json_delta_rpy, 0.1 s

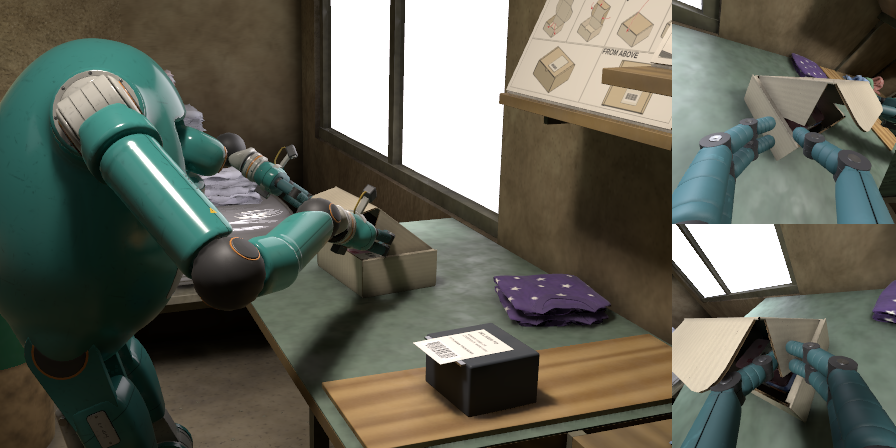R 467 -13 113, 53 76 -36, 71 -64 -31, 4, tips 0 -10 147, 12 10 147, -12 12 147. L 377 212 110, 75 -49 -45, -30 -85 44, 19, tips 0 18 146, 12 -17 147, -12 -17 147. Base. Camera 216 -1517 571, 11 96 -27, 99 -12 0

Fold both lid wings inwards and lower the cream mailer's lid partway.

{"right": {"grip": 0.00}, "left": {"position": {"x": -1.0, "y": 6.8, "z": 7.0}, "rotation": {"roll": -1.4, "pitch": 7.7, "yaw": -0.3}, "thumb": {"thumb_x": 0.0, "thumb_y": 1.7, "thumb_z": 0.0}, "index": {"index_x": 0.0, "index_y": -1.6, "index_z": 0.0}, "middle": {"middle_x": 0.0, "middle_y": -1.2, "middle_z": 0.0}}}
